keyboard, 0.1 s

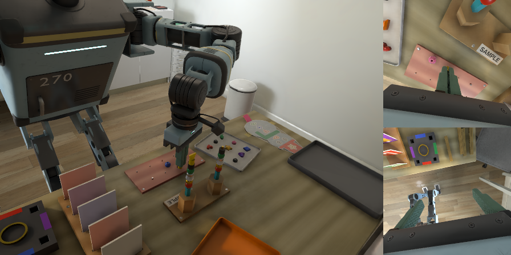R -455 234 370, 0 100 0, -74 0 -67, 110. L 16 468 549, -1 100 0, -52 0 -85, 2. Base. Camera 507, 5 55 84, 100 -9 0

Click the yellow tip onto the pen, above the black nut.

L> r12 s1 q3 x2
